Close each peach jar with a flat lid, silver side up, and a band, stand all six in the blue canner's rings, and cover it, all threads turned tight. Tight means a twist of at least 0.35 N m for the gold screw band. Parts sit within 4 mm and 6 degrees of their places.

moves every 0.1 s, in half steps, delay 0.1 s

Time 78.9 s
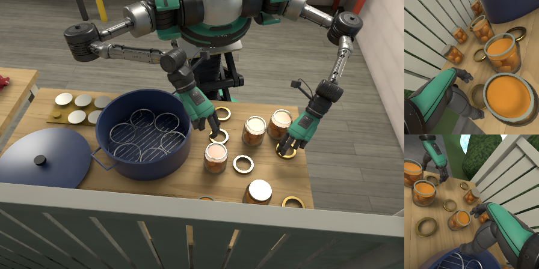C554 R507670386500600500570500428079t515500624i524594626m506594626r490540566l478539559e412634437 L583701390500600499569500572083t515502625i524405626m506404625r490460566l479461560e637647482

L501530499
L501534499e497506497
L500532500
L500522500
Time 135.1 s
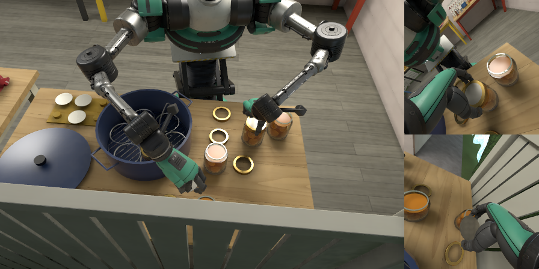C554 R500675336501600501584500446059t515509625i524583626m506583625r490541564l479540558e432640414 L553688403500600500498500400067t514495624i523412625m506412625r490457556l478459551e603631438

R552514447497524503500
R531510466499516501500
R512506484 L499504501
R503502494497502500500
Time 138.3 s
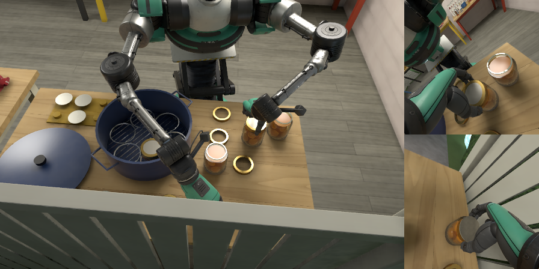C554 R510689327497600497577501437069t514504624i524588625m506588625r490541564l479540558e444643411 L553688403500600500498500400065t515493625i524413625m506413625r490457556l478459551e603631437

Rt501485499i500515499m500516500 Lt504461492i498520498m500520496
Ri500511499m500512500 Lt503465494i498518499m500518497
Rl500499501 Lt503468495i498516499m500517497
Lt503469495i499515499m500516497
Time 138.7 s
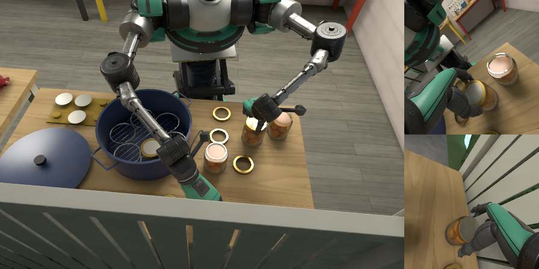C554 R510689327497600497577501437096t515489623i524605625m506604625r491541565l479540559e444643411 L553688403500600500498500400066t515494625i524413625m506413625r490457556l478459551e603631438

Rr500499501 Lt503470496m500515497
hold
L501504501t503466495i498517499m500517497
Lt503465495
Lt503464494m500518497
Li498518499
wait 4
R500494500
R500484503
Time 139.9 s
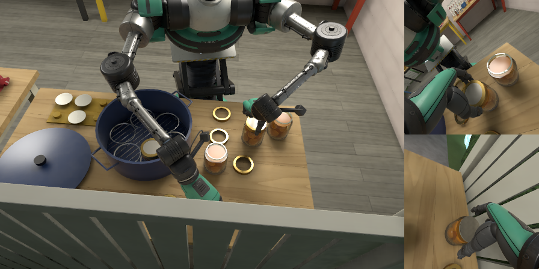C554 R510689327497600497577501437096t515488623i524605625m506605625r491540566l478539560e444643411 L553688403500600500498500400066t515494624i523413625m506413625r490457556l478459551e603631438

R502470510503502497500 L501502501
R505456527511506491500 L501500501
R509448549518512484500 L501490501500498500500e499482501
R513450577526518475500 L499476501500494500500e497468503
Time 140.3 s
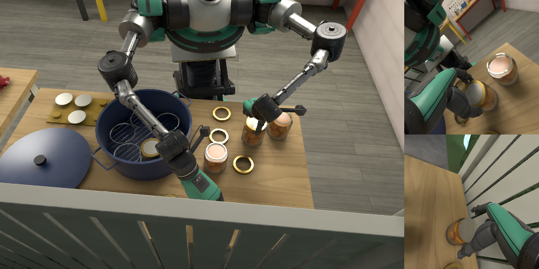C554 R510683331501600502575501434096t515488623i524605625m506605625r491540566l478539560e439640412 L553688403500600500498500400066t515494624i523413625m506413625r490457556l478459551e603630438

R516458600533520468500 L496458502500486500500
R517466614537522461500 L492442500500470500500t503463494
R518472618537524458500e414522540 L489438500500450500500
R518476621537526455500e412520547 L484438499500428500500
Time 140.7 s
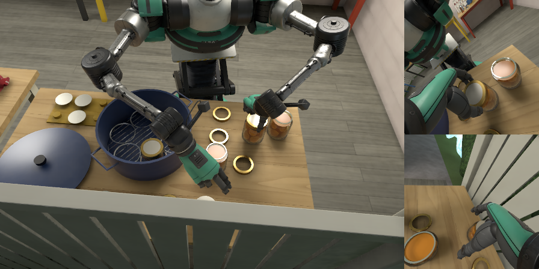C554 R515674352526594521565500424096t515488623i524605625m506605625r491540566l478539560e423643418 L553681402500600500513500401066t516494624i523413625m506413625r490457556l478459551e605625440

R521480624535526454500e414520554 L482444499500414500500
R520480625532526451500e419522561 L480452498500408500500t501462493i499519498m500519496
R518486621528524452500e427520563 L480458498500406500500
R515494607524520457500e438516560 L480460498500404500500
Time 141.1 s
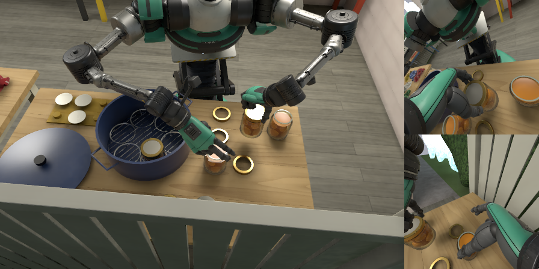C554 R520669377559574533549499413096t515488623i524605625m506605625r491540566l478539560e406647430 L549672402500600500567500426066t516494624i524412625m506413625r490457556l478459551e614622447

R514502587520516464500 L480460501500402500500
R510508559513510474500 L480460498500404500500t501463494
R505506535507506484500 L480458498500404500500
R502504516 L480460498499404501500t501464494i498518499m500518496e529468557
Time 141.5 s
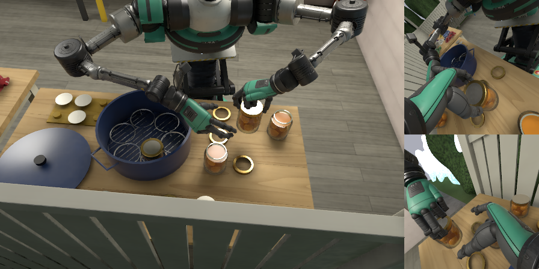C554 R523669393577555533540500408096t515488623i524605625m506605625r491540566l478539560e399649438 L545665401501600500599499484066t515494624i524413625m506413625r490457556l478459551e622618458

R502500507 L479460499499404501500e520458555
L479458499500404500500e506448544
R503500503 L480460498500404500500
R507502504 L482464499500406500500e491458519
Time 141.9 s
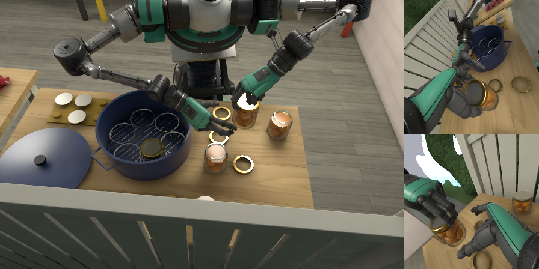C554 R523669394578553533539500408096t515488623i524605625m506605625r491540566l478539560e399649438 L541658401500600501587499550066t515494624i524413625m506413625r490457556l478459551e624609467

R519506509 L484472499500410500500e486472500
R533510514 L490480499500412500500e478474488
R545514520 L493484499499414499500e472474477
R547516522 L496490502499416499500e464470472
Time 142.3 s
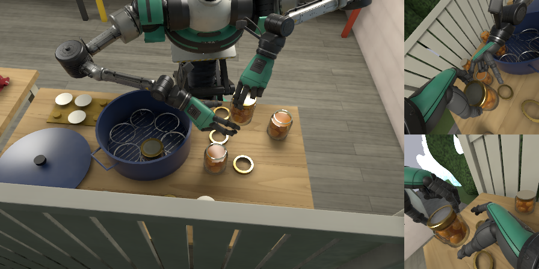C554 R528671396578553534540500408096t515488623i524605625m506605625r491540566l478539560e403651434 L538654400500600500540500592066t515494624i524413625m506413625r490457556l478459551e621603466

R545512520 L499492501500420500500e458472466
R533510514 L499494501500428500500e458478463
R519506509 L499494501500442500500
L499494501501460499500
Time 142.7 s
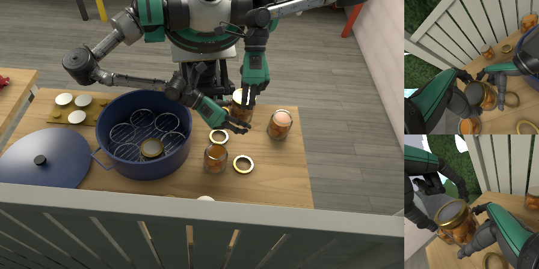C554 R536673399578553534540500408096t515488623i524605625m506605625r491540566l478539560e407654431 L538653400500600500488500599066t515494624i524413625m506413625r490457556l478459551e613599459

L499494501501474499500
hold
L500494503
R501498501
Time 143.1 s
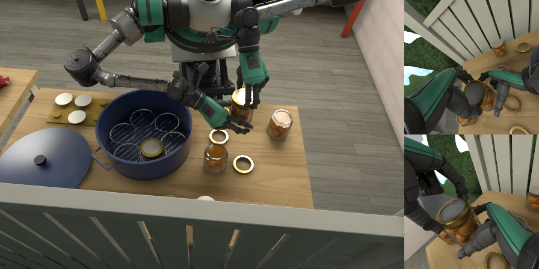C554 R537674400578553534540500408096t515488623i524605625m506605625r491540566l478539560e407654431 L538653400500600500473500596066t515494624i524413625m506413625r490457556l478459551e610597457

hold
hold
hold
hold
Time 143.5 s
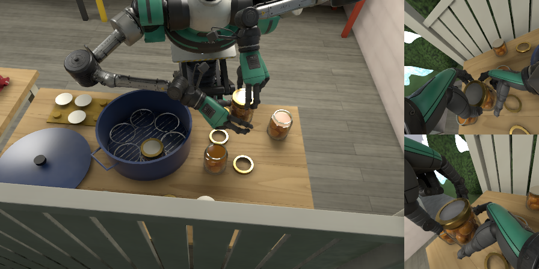C554 R537674400578553534540500408096t515488623i524605625m506605625r491540566l478539560e408654431 L538653400500600500473500596066t515494624i524413625m506413625r490457556l478459551e610597457

hold
R499498504 L500492503
hold
hold
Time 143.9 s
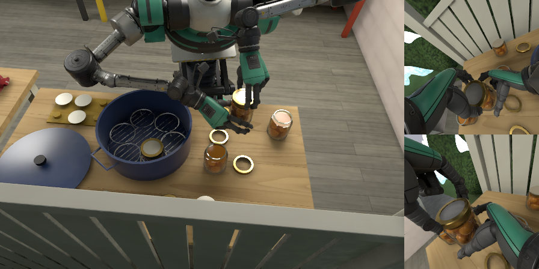C554 R537673400578553534540500408096t515488623i524605625m506605625r491540566l478539560e407654431 L538653400500600500473500596066t515494624i524413625m506413625r490457556l478459551e610597458

hold
R499498504t500508501i499496501m500496500 L500494503500504500500
R499498507t500513501i499491501m500491500 L500494503500508500500
Rt500515501i500488501m500488500 L500494503500510500500
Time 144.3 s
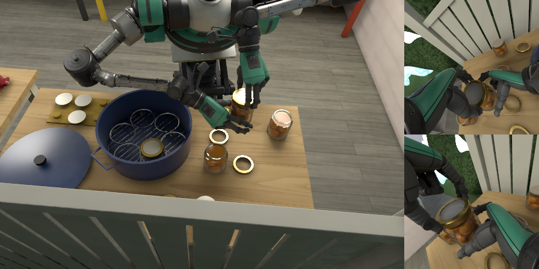C554 R537673400578553534540500408096t515492624i524602625m506603625r491540566l478539560e407654431 L538653401500600500475500597066t515494624i524413625m506413625r490457556l478459551e610597458

Rt500512500i500489500m500488500 L499492501500510500500
Rt500498500i500490499m500488500 L499494501500510500500
Rt500497500i500491499m500488500 L499494501500510500500
Rt500514500i500499500m500498499r500500499 L500494503500510500500
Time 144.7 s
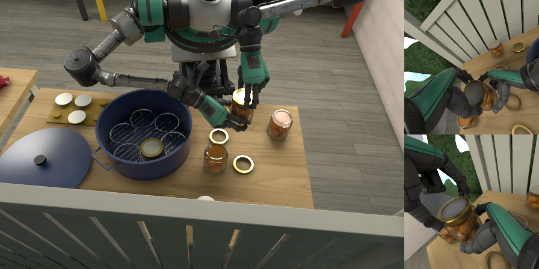C554 R536674401578553533540500408076t515498624i523589625m506589625r491540566l478539560e407655431 L538653401500600500481500598066t515494624i524413625m506413625r490457556l478459551e612599458

Rt501537498i500495501m500494499r500500497l501501498 L500492503499508501500
Rt502552491i499486500m500487497 L500494503499510501500
Rt504551489i498478499m500479496r500500497l501500497 L499494501500514500500
Ri498476499m500476496r500500497l501500497 L499496501500528500500t502463493i498520498m501520496
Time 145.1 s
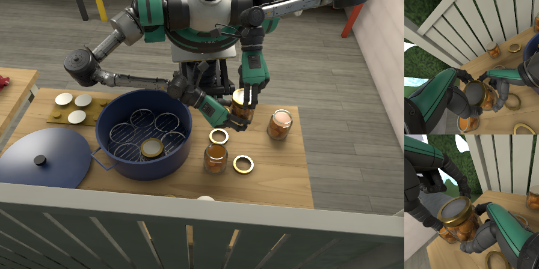C554 R537673401578553534540500408072t514504624i524591625m506591625r491540564l479540558e407655431 L538653400500600499488501599066t515493624i524412626m505413625r490457556l478459551e614600459

L499496501501548501500e532526519
Rr499500497l500500498 L500498503501574501500
Rr499500497l500500498 L500498503501596501500e546552527
L500498503501606501500
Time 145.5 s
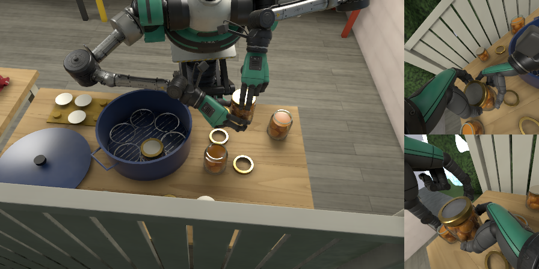C554 R537674401578553533540500408072t514504625i524591625m506591625r490540561l479539555e407655431 L538653400500600500527500596066t515493624i523412625m506413625r490457556l478459551e622608464

Rr500501497l500501498 L499496501500608503500t502465494i499518499m500518496
L499494501500608503500e509544487
L497496503500610503500t502466495i499517499
Rr500501499l500501498 L497494503500610503500t502464494i498518499
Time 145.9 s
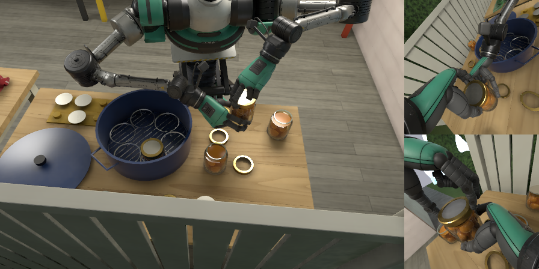C554 R537674401578553533540500408072t514504625i524591625m506591625r490540558l479540553e407655431 L538654400500600500586500551066t515494624i524412626m506413625r490457556l478459551e624617461

L496496502499610501500e461530436
L496496502499610501500t503463493i498519498m501519496e448518432
Rt507548489i498476499r500501499l500501499 L494494503499612501500
L496496504500612500500t503462493e425512428
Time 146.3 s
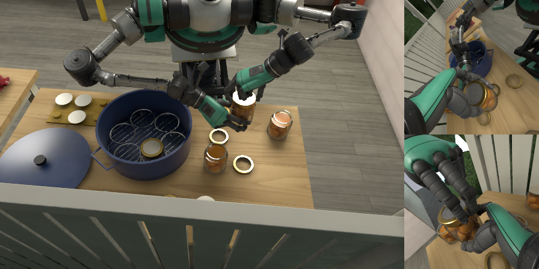C554 R536673401578553533539500408072t513504625i524591626m506591625r490541557l478541551e407654431 L538654400500600500597500477066t515494624i523413626m506413625r490457556l478459551e614623448

L496496504500612500500e419502435
Rr499502499 L496496504500610500500t502462494i498517499m500518496
L495494506500608500500e416494452
L496496507501592499500t502464494m500517496e431482468
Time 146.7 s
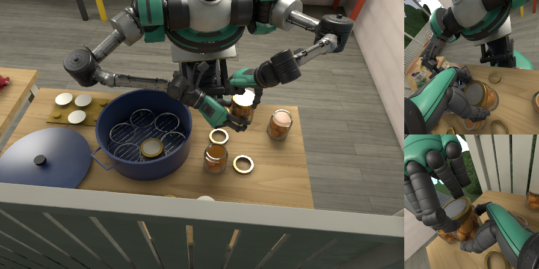C554 R536673401578553533540500408072t515504625i524591626m506590625r490543556l478542551e407654431 L537654400499600499553500415066t515494624i524413625m506414625r490457556l478459551e598623436

L497496506501570499500e447452486
L500494503501540499500e472450504
Lt500463494
hold
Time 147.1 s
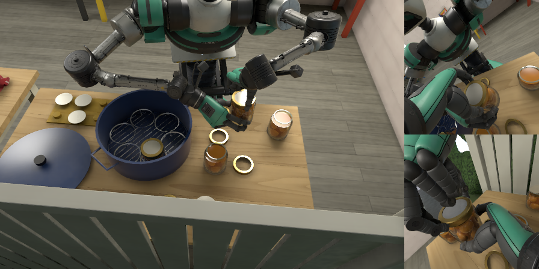C554 R536674401578553533540500408072t515504625i523591626m506590625r490543555l478542551e407654431 L537654400499600500514501401066t518495624i523413626m506414625r490457556l478459551e591616434

hold
Re503498497 L499498504499538499500e466438510
L499496504499574499500t498462493e430390522
L500492506497564497500e438408522
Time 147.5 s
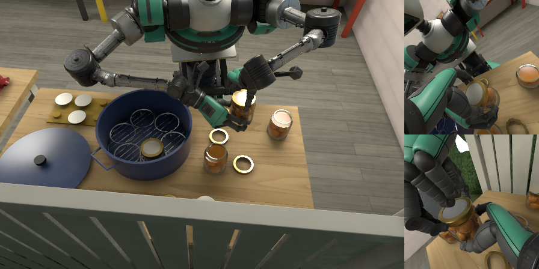C554 R537674401578553533539500408072t515504625i523590626m506590625r490543555l478542551e407655431 L537654400499600500497500400065t519495624i523413626m506415625r490457556l478459551e585606436

L502492504500530497500t493457491i500520498m501517496e469460512
Lt489459491
Rt501549489m500478497 Lt487460493i501519499m502515497
L502498504499506499500t486463493i500517499m502514497
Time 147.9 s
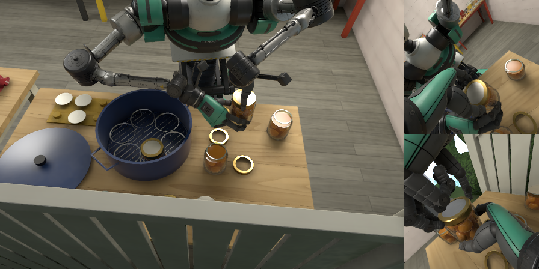C554 R536674401578553532538499408071t518504625i523590626m506589625r490543555l478542551e407655431 L537654400499600501478501402065t523495624i523413625m505416625r490457556l478459551e581601438

L500496506497516497500t486464494i500516499m502513497e490488505
L500496506497528497500t486465494e480480506
L502496504500526497500t486466494i501516499e480482506
Rt500549489i500477499 L503494503500516497500t486466494m501512497
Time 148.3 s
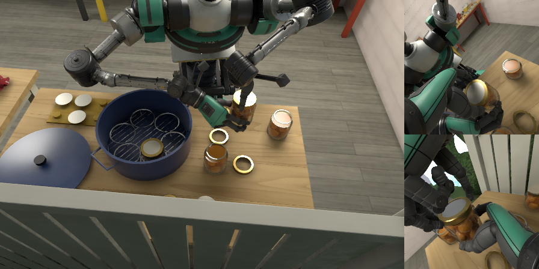C554 R536674400578553532538499407071t518504625i522590626m505589625r490543555l478542551e407655431 L537654400499600500468500405065t520495624i523413626m506416625r490457556l478459551e579599438

Lt485465494
Rt498549488m501479497 Lt487458491i500519499m501515497
Rt498543492i500480500m501482498 Lt487456489i500520498m501516496
Rt499518499i500492500m501492499 Lt488455489i500521498m501517496
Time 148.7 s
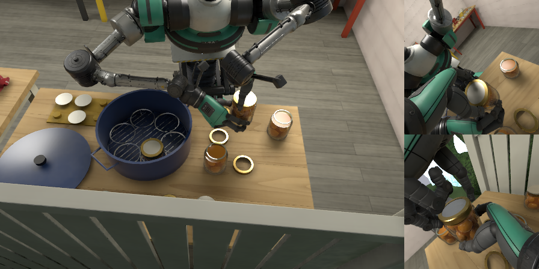C554 R536674400579553531537500407071t518504625i523590626m505589625r490543555l478542551e407655431 L537654400499600501466500406065t519495624i523413626m506416625r490457556l478459551e579599438

Rt501500500i500501500m500500501
Rt500499500m500501500 Lt487458491i500520499m502516497
Rt500498500i500502500m500502500 Lt493463493i499518499m501516497
Rt500499500i500502500m500502500 Lt502468495i498515499m500516496
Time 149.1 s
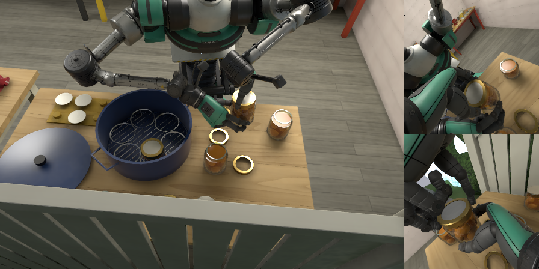C554 R536673400578553532538500408077t517500624i523592625m504591625r490543555l478542551e407655431 L537654401500600501465501406063t502492623i526414626m508413625r490457556l478459551e578599438

Rt501498500i500505500m500504500 Lt512475499i497511499m499514497
Rt499494500i500507500m501508500r500499502l500499501 Lt514480500i497509499m499512497
Rt498495500i501505500m501505500r500498506l501498505 Lt512481500i497508500m498511498
Rt498498500i501501500m501503500r500498504l501498507 Lt508474498i497511500m498512498
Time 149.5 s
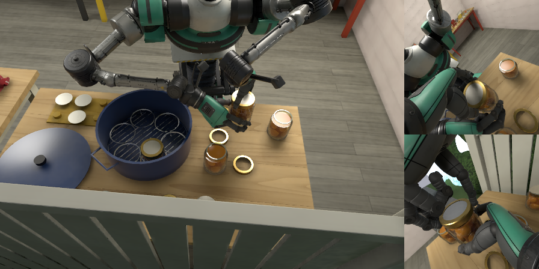C554 R537673401578553533540500408088t517495624i523598626m505597625r490543556l478542551e407654431 L537654401500600501464501407065t509494624i526413626m508414625r490457556l478459551e578599438

Rt499502500m501500500r500498507 Lt505461493i497518498m499518496
Rl500500503 Lt505452488i497524497m499522494
Rt499502500r500499505l500500502 Lt505452488i498525497m499523494
Rr500500502 Lt506451488
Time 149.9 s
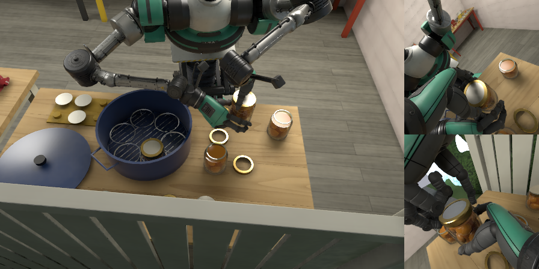C554 R537673401578553534540500408088t516495624i524598626m506598625r490540564l478540558e407654431 L537654401500600500464500407065t512493624i524413626m507414625r490457556l478459551e578599438

R499498501r500500502 Lt506453489
R490496499l501499501 L497484503500496500500t506457490i497522497m500521495e495490506
R481496494 L493472504500488500500t506462493i497519498m500518496e492484509
R463492490 L478458506500474500500t505468495i498516499m500514497e486482509
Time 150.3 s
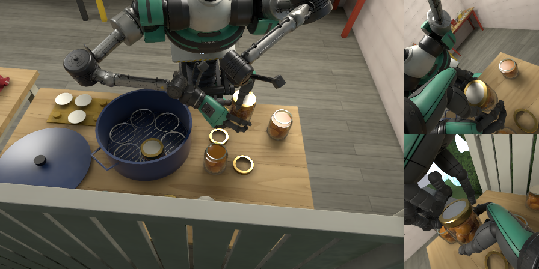C554 R535673400578553534540500408087t515496624i524598626m506598625r490540566l479539559e406654432 L537653401500600500466501406065t513494624i525413626m507415625r490457556l478459551e578597439

R443488488499500501500 L461450510500462500500t504473497i498513499m500512498e489492503
R419486490497498506500 L433452516500448500500t502474497e490508493
R402486496496494510500 L409462521500440500500e491520486
R388488508493492516500 L391474526500434500500t501471496i498515499m499513497e491530480
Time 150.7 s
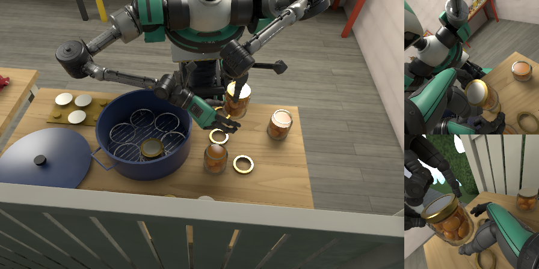C554 R522671398576556533540500408087t515496624i524598626m506598625r490540566l479539560e396647441 L527645403500600500495500400066t516494625i524412625m507414625r490457556l478459551e575598438

R383492519491490519500 L381484528500432500500t502463494i498519499m499517497e489534479
R379498527491488522500 L375492531500432500500t503455489i498524497m499521495e485542475
R376498530489488523500 L374492530500434500500t503454489m500522495e484542479
R375500531489488523500 L376496530500432503500i498525497e484540479
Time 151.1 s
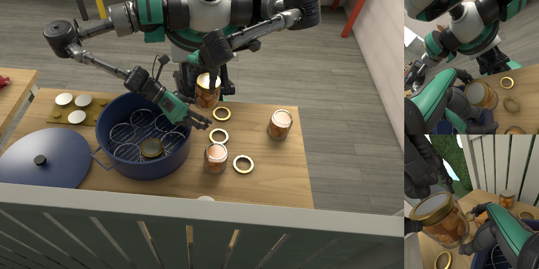C554 R498671401566567534546500411087t515496624i524598626m506598625r490540566l479539560e386639460 L502644408501600500541500409065t515493624i524412625m506415625r490457556l478459551e572606433

R376500530488488522500 L381502528500432503500t503457491i498523498m500520496e485534484
R376500530488488522500 L400520525500432503500t503460492i498521498m500518496e495522490
R376502530488488522500 L420544518499432501500t502465494i498518499m500516497e510508498
R376502530488488522500 L448576512499432501500t502469495i499516499m500514497e528500502
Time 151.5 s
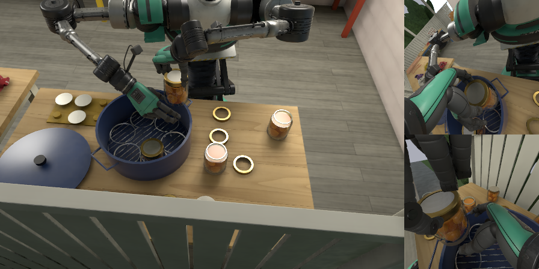C554 R472672406553579531552499415087t515496624i524598626m506598625r490540566l479539560e382631481 L480647413501600501578500438065t515494625i524412625m506415625r490457556l478459551e570611431

R375502528488488522500 L471598508499434501500t502471496i499515499m500513498e537496504
R375502528487488523500 L487602505499442501500t502473497m501512498e533496506
R375502528487488523500 L494592503499452501500e519492506
R375502531487490520500 L497566503497468503500e507492504
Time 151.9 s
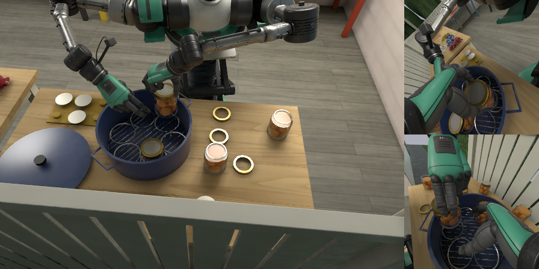C554 R446673411538589526558499419087t515496624i524598626m506598625r490540566l479539560e384627498 L474667414501600501597500477065t515494625i524412625m506415625r490457556l478459551e575610432

R374504530487490520500 L499540501499482501500t502466495i498518499m500515497e503494503
R375504531485490522500 L500514500499492501500t503456491i498522498m499520496
R376506530485488522500 Lt504453488i497524497m499522494
R383518528487488520500 Li497525497
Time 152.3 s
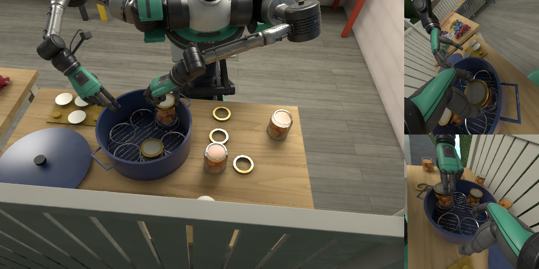C554 R420674417524595518564499423087t515496624i524598626m506598625r490540566l479539560e387627509 L474676414500600501599500489065t515493625i524412625m506415625r490457556l478459551e576610432

R393534526485490519500
R406560524484490520500 Lt503456490i498524498m500520496
R419578523484490520500 Lt502460492i499521498m500518496
R434584518486490517500 Lt502467495i499518499m501515497
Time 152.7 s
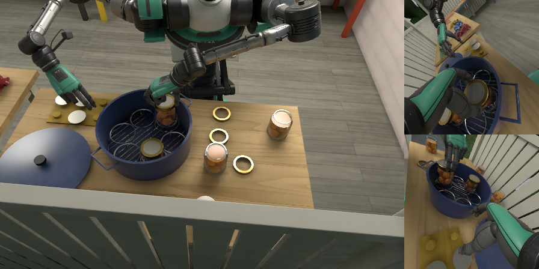C554 R399683421510599509569499428087t515496624i524598626m506598625r490540566l479539560e389629514 L474676414500600500599500489065t515493625i523412625m506415625r490457556l478459551e576610432

R448580514486492515500 Lt501473497i499514500m501512498
R464562510489494512500 Lt501477498i499512500m501510499
R478540506493496507500 Lt501478498
R490520505 Lt501472496i498515499m500513497
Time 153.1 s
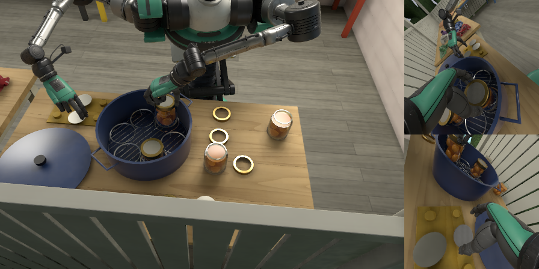C554 R389698423501600501573500432087t515496624i524598626m506598625r490540566l479539560e389631515 L474676414500600500599500489066t515494625i524412626m507414625r490457556l478459551e576610432

Lt503458492i498522498m500519496
Lt503452488i497526497m499523494
Lt504451487
hold
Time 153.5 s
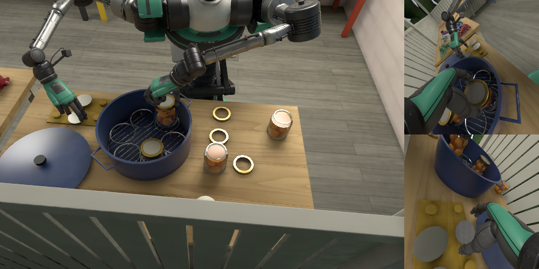C554 R388700423500600500573500432087t515496624i524598626m506598625r490540566l479539560e389631515 L474676414500600500599500489065t515493625i524412626m506415625r490457556l478459551e576610432

R500498500 Lt504452487
Lt503456489i498524497m500521495
Lt503462492i499521498m501518496
Lt502469495i499517499m501515497
